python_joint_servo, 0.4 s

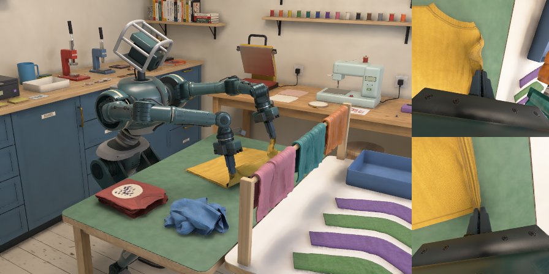R joints 105 24 -110 72 -85 72 -32, 611 -145 853, 26 -2 -97, 95 -17 26, 2. L joints 98 25 -88 67 79 -82 -57, 645 152 921, 38 0 -93, 91 -17 37, 2. Torso joints 253. Base. Camera 1361 -1491 1534, -51 79 -33, 84 55 0
right.servo_j([1.824, 0.414, -1.916, 1.263, -1.483, 1.256, -0.563])
right.gripper.move(0.002)
left.servo_j([1.712, 0.429, -1.530, 1.176, 1.384, -1.433, -0.988])
left.gripper.move(0.002)
torso.move(0.253)
base.move(0.000, 0.000, 0.000)

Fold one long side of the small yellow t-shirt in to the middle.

right.servo_j([1.853, 0.460, -1.969, 1.453, -1.619, 1.181, -0.371])
right.gripper.move(0.001)
left.servo_j([1.693, 0.557, -1.570, 1.465, 1.292, -1.391, -0.670])
torso.move(0.257)
